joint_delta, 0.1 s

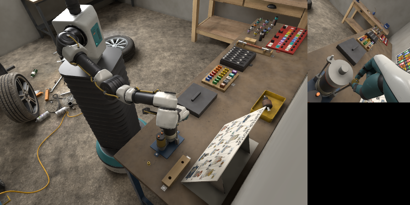R joints 62 27 44 59 -108 -82, 578 -357 204, 3 12 -99, 22 97 12, 1, tips 16 35 124, 16 58 125, 7 45 63, -10 43 56, -22 42 51. Torso joints 441. Base. Camera 684 -927 970, -23 64 -73, 97 24 -10

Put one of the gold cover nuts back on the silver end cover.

R478506536513509533499t502515495i502487495m500500500r500499500l500500500 B500500500
